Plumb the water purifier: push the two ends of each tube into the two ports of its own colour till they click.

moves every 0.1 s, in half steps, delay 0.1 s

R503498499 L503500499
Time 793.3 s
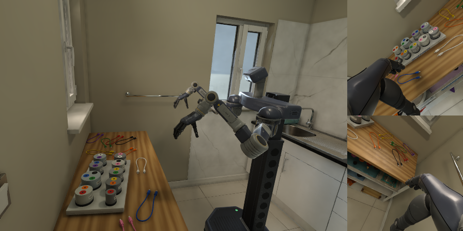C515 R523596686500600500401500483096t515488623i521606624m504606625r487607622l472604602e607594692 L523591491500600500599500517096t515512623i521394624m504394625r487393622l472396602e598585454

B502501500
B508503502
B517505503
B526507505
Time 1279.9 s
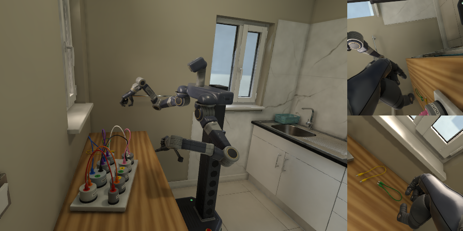C515 R408591640500600499407499464011t517529606i518565608m506543574r490540566l479539560e468592694 L484631535425554539454500411025t515481624i515426625m506457574r490460566l479461559e581618494

B500463501
B500471501
B500479501
B500487500
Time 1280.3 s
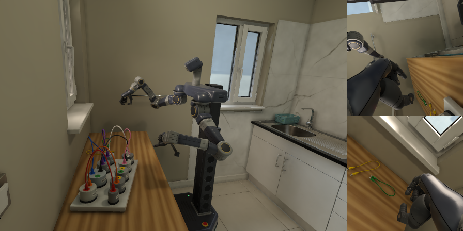C515 R404591653500600499407499464011t517529606i518565608m506543574r490540566l479539560e464592707 L480631548425554538454500411025t515481624i515426625m506457574r490460566l479461559e578618507

hold
hold
R502502497 B500500500
R493522496
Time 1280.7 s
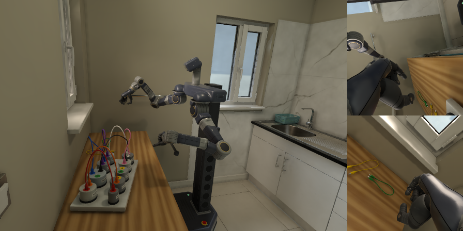C515 R403591653499600500407499464011t517529606i518565608m506543574r490540566l479539560e464593708 L480631548425554539454500411025t515481624i515426625m506457574r490460566l479461559e577618509

R480546498
R470568496
R463580492
R462586490e512540486
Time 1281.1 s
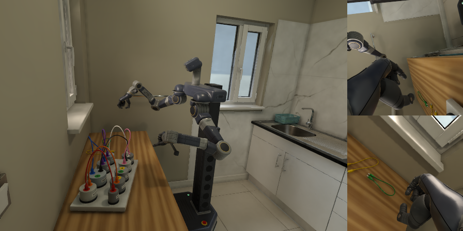C515 R398602653500600500407500464011t517529606i518565608m506543574r490540566l479539560e465598707 L480631549425554538454500411025t515481624i515426625m506457574r490460566l479461559e577618509

R463586488e511536485
R462586490500502500500e508536482
R462586490e508536479
R461586491e506532478
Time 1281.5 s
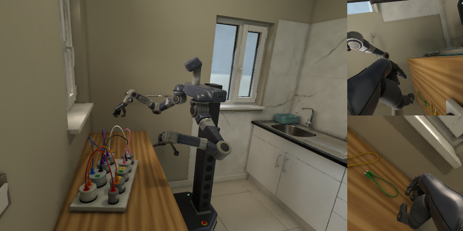C515 R389622650501600500407500464011t517529606i518565608m506543574r490540566l479539560e467607703 L480631548425554538454500411025t515481624i515426625m506457574r490460566l479461559e577618509

R462586490e504528477
R462586490e502526476
R462586490e499522474
R461586491501502503500e494518474
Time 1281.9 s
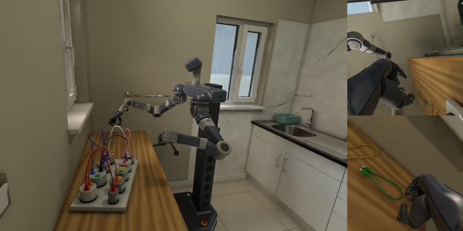C515 R380641648501600500407501464011t517529606i518565608m506543574r490540566l479539560e467613698 L480631548425554538454500411025t515481624i515426625m506457574r490460566l479461559e577618509

R464584491
R470572492
R475554495
R485528498
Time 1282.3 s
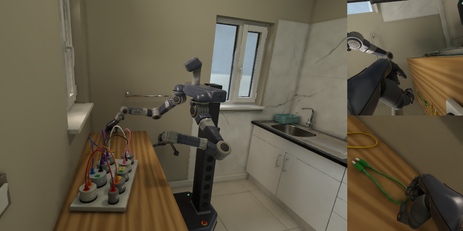C515 R373658646500600500406500465011t517529606i518565608m506543574r490540566l479539560e466616692 L480631548425554539454500411025t515481624i515426625m506457574r490460566l479461559e577618509

hold
hold
hold
hold
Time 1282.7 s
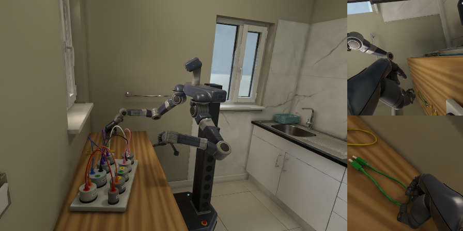C515 R371660646500600500406500465011t517529606i518565608m506543574r490540566l479539560e465616690 L480631548425554539454500411025t515481624i515426625m506457574r490460566l479461559e577618509

hold
R501498498
hold
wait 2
R505518491500506500500
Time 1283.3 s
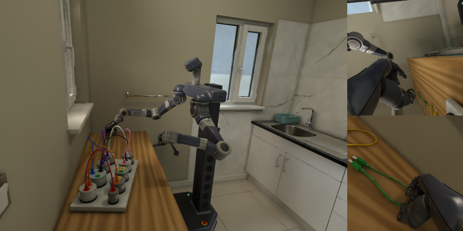C515 R371660646500600500406500465011t517529606i518565608m506543574r490540566l479539560e465616690 L480631548425554539454500411025t515481624i515426625m506457574r490460566l479461559e577618509

R508536482500510500500
R508542482501510498500
R504536489500506500500
R503532495
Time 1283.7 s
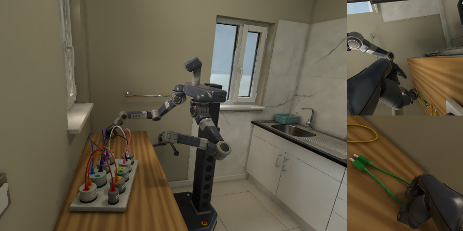C515 R372667643500600500404500471011t517529606i518565608m506543574r490540566l479539560e466619688 L480631548425554539454500411025t515481624i515426625m506457574r490460566l479461559e577618509

R503526499
R503514502
hold
hold
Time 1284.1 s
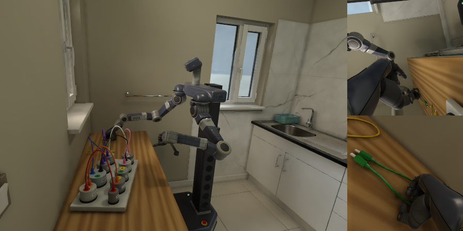C515 R372672642500600500404500471011t517529606i518565607m506543574r490540566l479539560e467621686 L480631548425554539454500411025t515481624i515426625m506457574r490460566l479461559e577618509

hold
Rt500505500i500495500
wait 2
Ri500496501
Rt500501500i500496501
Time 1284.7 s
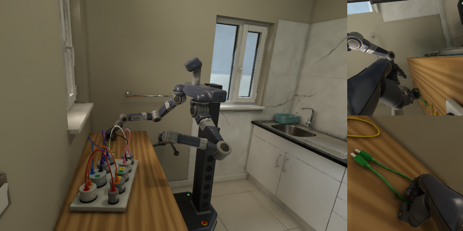C515 R372672642500600500404500471004t517533606i518561607m506543574r490540566l479539560e467621686 L480631548425554539454500411025t515481624i515426625m506457574r490460566l479461559e577618509

Rt500501500i500495500
R502502501t500502500i500495500
Rt500503500i500495500
Rt500503500i500495500
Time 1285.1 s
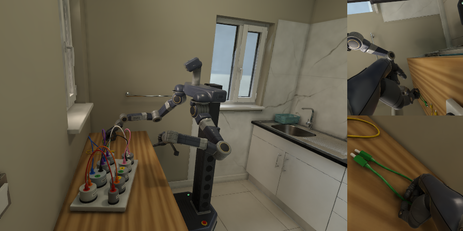C515 R372672642500600500404500471001t517534606i518557608m506543574r490540566l479539560e467621686 L480631548425554539454500411025t515481624i515426625m506457574r490460566l479461559e577618509

Rt500503500i500495500
Rt500503500i501495500
Rt500504499i501495499
Rt500505499i501495498
Rt501505497i501495497
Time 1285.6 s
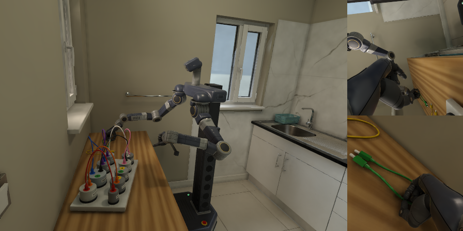C515 R372672642500600500404499471000t518537607i519553609m506543574r490540566l479539560e467621686 L480631548425554539454500411025t515481624i515426625m506457574r490460566l479461559e577618509

Rt502516490i503486490m500500498r500500498l500501498
Rt503524482i505478482m500500497r500500497l501500497
R503498502t504527479i506476479m500500497
R503490502t504526480i506477480m500500497r500500497l501501497e495492504
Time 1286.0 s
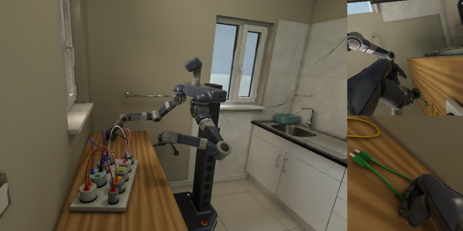C515 R372672642500600500404500471000t518538606i519552607m506543572r490540564l479539557e467621686 L480631548425554539454500411025t515481624i515426625m506457574r490460566l479461559e577618509

R502476501m500500497r500500497l501500498e493488508
R500462500502496501500m500500497l500500498
R503450499502490501500m500500497r500500497l500500498
R503436499502486501500i506477480m500500497l500500498
